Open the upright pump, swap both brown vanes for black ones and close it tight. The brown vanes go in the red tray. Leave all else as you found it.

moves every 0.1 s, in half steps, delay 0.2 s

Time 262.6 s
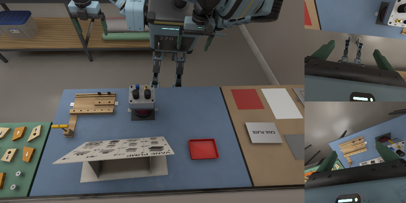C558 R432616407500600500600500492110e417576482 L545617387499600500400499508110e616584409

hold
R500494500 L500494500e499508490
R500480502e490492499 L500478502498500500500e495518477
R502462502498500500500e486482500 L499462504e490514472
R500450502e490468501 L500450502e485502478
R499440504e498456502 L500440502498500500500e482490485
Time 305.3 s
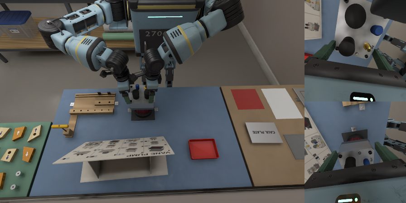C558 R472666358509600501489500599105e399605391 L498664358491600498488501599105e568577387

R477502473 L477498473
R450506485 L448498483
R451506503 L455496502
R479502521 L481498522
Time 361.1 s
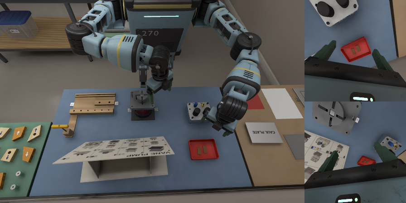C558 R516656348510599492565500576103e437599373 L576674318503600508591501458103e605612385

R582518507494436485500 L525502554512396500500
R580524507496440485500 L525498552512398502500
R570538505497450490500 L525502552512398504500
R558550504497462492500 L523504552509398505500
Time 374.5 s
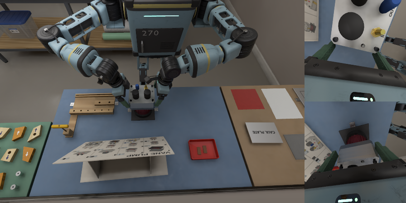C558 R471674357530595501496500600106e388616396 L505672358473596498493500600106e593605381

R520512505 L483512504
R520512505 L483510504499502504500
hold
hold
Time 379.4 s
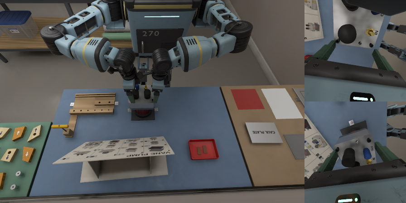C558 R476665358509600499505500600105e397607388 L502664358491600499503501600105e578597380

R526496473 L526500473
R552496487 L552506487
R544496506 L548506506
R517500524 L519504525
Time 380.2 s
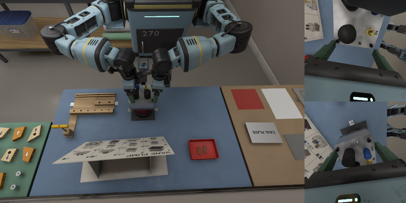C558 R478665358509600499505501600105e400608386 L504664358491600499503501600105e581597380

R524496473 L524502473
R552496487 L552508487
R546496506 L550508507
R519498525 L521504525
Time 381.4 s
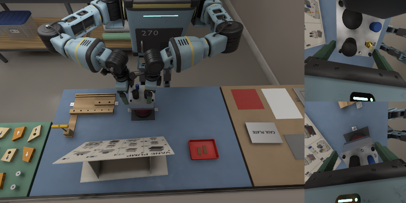C558 R473665356509600501505499600105e398608388 L498663357491600500504500600105e576598380

R474504527 L474500527
R446502511 L446492511
R450502495 L448492495
R483500477 L481496477
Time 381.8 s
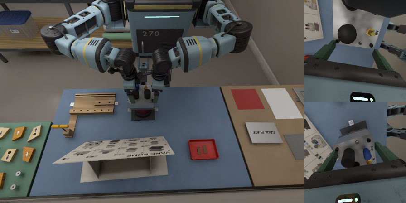C558 R478665358509600499504500600106e400607386 L504664358492600499503501600105e581597380

R524496473 L526502473
R552496487 L552506487
R546496506 L550506507
R517498524 L519502525
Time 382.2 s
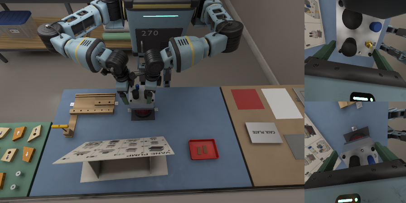C558 R474665356509600501505499600105e401608386 L500663357491600500504500600105e579598380

R474504527e471494520 L474498527
R448504513 L448494513
R450504495 L452494496
R481502477 L479496477
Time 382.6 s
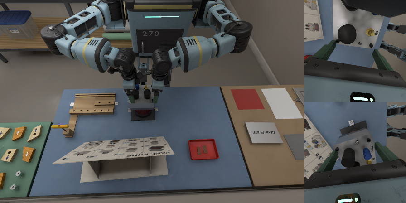C558 R476665358509600499505500600105e397607388 L502664358491600499503501600105e578597380

R524498473 L524502473
R552496487 L552506487
R546496506 L552508507
R521498523 L521504525
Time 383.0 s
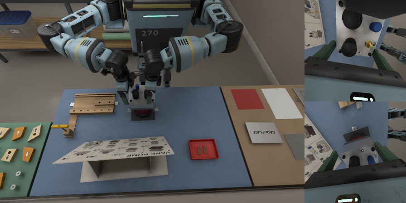C558 R474665356509600501505499600105e400608386 L500663357491600500504500600105e579598380

R476504527 L474500527
R446504513 L446494511
R450504495e473496521 L452494496
R481500477 L481496477
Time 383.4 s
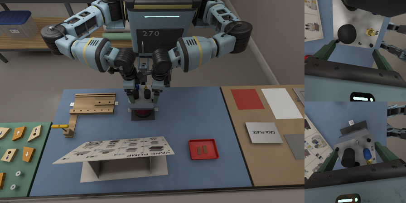C558 R476665358509600499505500600105e397608388 L502664358491600499503501600105e578597380

R526496473 L526502473
R552498487 L552508487
R546496506 L552506507
R517498524 L521502525
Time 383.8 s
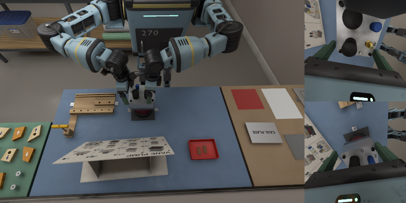C558 R473665356509600501505499600105e398608388 L498663357491600500504500600105e576598380

R474502527 L474498527
R448504513 L446496511
R450504495 L450494495
R481502477 L481498477
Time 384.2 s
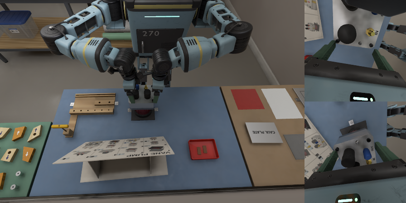C558 R478665358509600499504500600106e400608386 L504664358491600499503501600105e581597380

R522498473e525492481 L524502473
R548498486 L548506486
R541496497 L545504498
R519496507 L519502507
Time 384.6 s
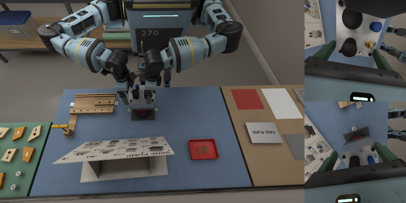C558 R474665356509600501505499600105e400608386 L500664357491600500504500600105e579599380

R501500508 L503502508
R497500506
L500498502
R502500500
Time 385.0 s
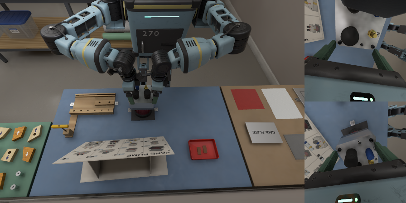C558 R478665357509600500505499600104e401607385 L504664357491600500504501600104e582598380

hold
hold
R499500510 L499500510
R496502518 L496500518e500490502
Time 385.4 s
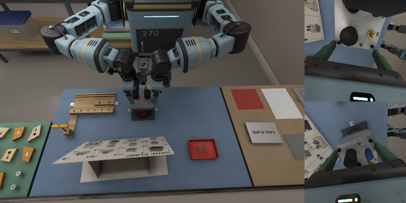C558 R478665357509600500505500600104e401607385 L504664357491600500504501600104e582598380

R476504515 L476498515
R456506512 L456496512
R460504495 L458496494
R483500477 L481498477
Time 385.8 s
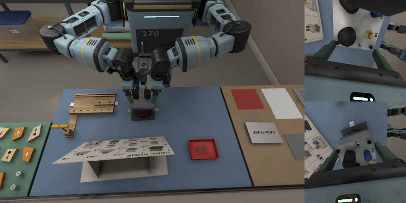C558 R477665358509600499505500600105e399607387 L503664358491600499504501600105e580597380

R524496475 L524502475
R552496487 L552506489
R548496506 L550504507
R519498525e502492500 L521502523
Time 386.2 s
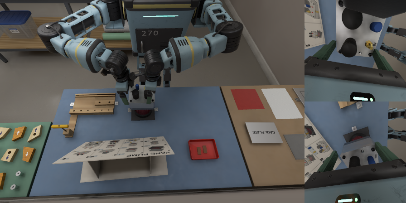C558 R474666356509600501505499600105e401608386 L500664357491600500504500600105e579598380

R476504527e473494519 L474498527
R448504513 L446494513
R450504495 L450496495
R481500477 L479496477
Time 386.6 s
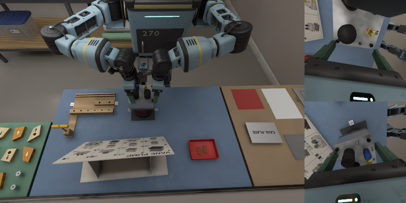C558 R478665358509600499504500600105e400607386 L504664358491600499503501600105e581597380

R524496473 L526502473
R552496487 L554506487
R544496506 L552506507
R519498525 L519502525
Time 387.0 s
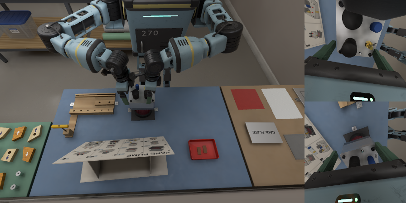C558 R473666356509600501505499600105e398608387 L498664357491600500504500600105e576598380

R476504527 L474498527
R448504513e460498529 L448494511
R450504495 L452496496
R481500477 L481498477
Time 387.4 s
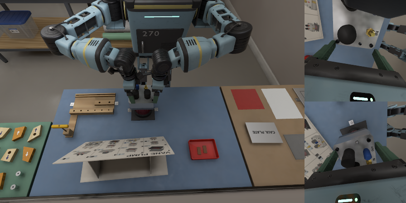C558 R478665358509600499504500600105e400608386 L504664358491600499503501600105e581597380

R524498473 L526502473
R552496487 L552506487
R544496506 L550506507
R517498524 L519502525
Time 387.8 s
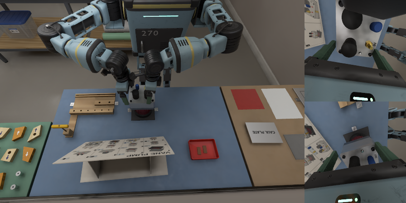C558 R473666356509600501505499600105e398608387 L498664357491600500504500600105e576598380

R474504527 L474498527
R448504513e460498529 L448494511
R454504494 L452494496
R481502477 L481496477
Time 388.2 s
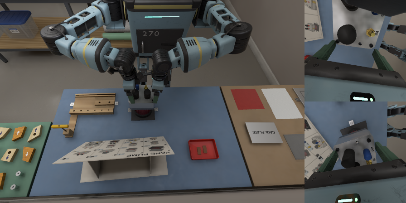C558 R478665358509600499505500600105e400608386 L504665358491600499503501600105e581598380

R522498475 L524502473
R550496487 L550506489
R546496506 L550506507
R519498525 L521504525
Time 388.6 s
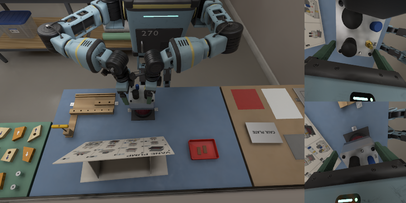C558 R474666356509600501505499600105e401608386 L500664357491600500504500600105e579599380

R476502527 L476500527e484488502
R448504513 L448494513
R452504494 L450494495
R479504477 L481498477
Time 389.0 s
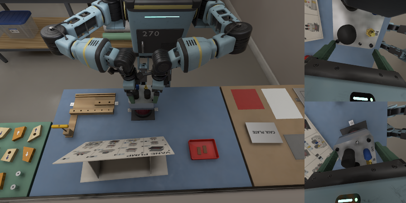C558 R478665358509600499505500600105e400608386 L504665358491600499503501600105e581597380

R520498474 L524500473
R548496486 L552504487
R545494496e529490480 L555506508
R527492506 L525502524
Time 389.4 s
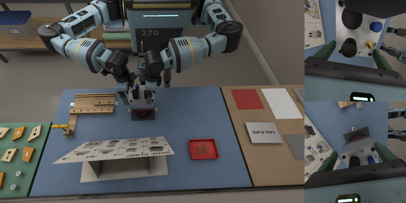C558 R473666356509600501505499600105e400609386 L499664357491600500504500600105e579598380

R503486510 L478500525
R485476508 L448494513
R479478503 L452494496
R481486504 L479496477
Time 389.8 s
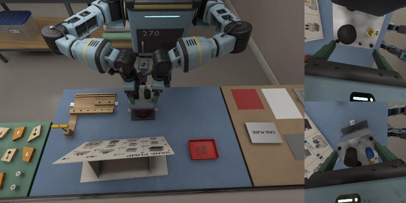C558 R479664357508600500505499600104e402607385 L504665358491600499503501600105e581597380

R484492502 L522502473
R482492498 L546504488
R482492498 L545504498
R486494498 L525500507
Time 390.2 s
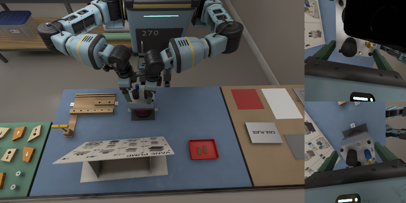C558 R474660358509600500506500600104e399606387 L498664357491600500504500600105e576598380

R492496499 L503486508
L489474507
L492476503
L500486500
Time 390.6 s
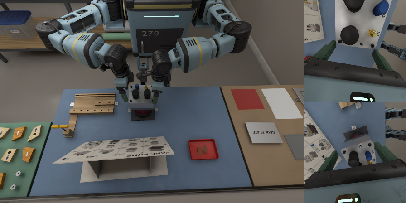C558 R472659357509600500505500600104e396605389 L504662357491600500504501600104e581596380

L506490499
L508490501
L508490501
L506492501
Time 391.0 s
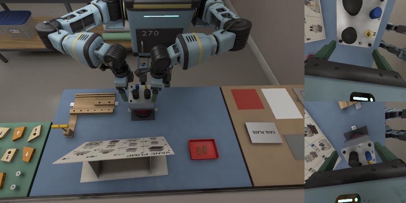C558 R471659357509600500505500600104e396605389 L504659358491600500504501600104e582595381

hold
hold
hold
R482490500500500500460 L512492502
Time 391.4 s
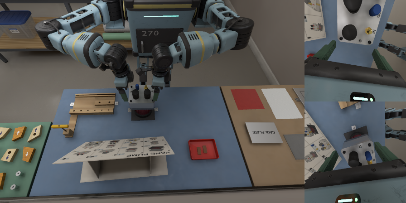C558 R471659357509600500505500600104e396605389 L505658358491600499504501600104e583594381

R460480497500500500460 L528484502
R432480481500498502463 L546478504
R410488464499496504500e463494535 L563478509
R394494447501496506500e463496535 L581478515
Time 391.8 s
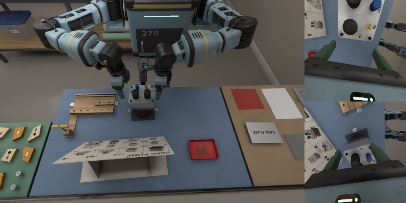C558 R463656355508600500505500600068e392605393 L510655358491600499504501600104e588593382

R387498440501494506500e470500530 L592480519
R383502438499494506500e476504525 L600480522
R381500437499494506500e483502520 L602478522
R381508437499494506500e490504511 L602478522
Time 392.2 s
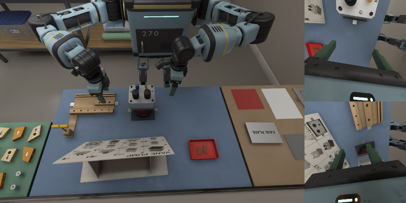C558 R443655345505600501501499600060e386604398 L527651361491600499504501600104e602591386

R383518438499496506500e495506505 L602482522
R385528438499496506500 L600480522
R391536439 L594480521
R402550446 L584484520502500500500
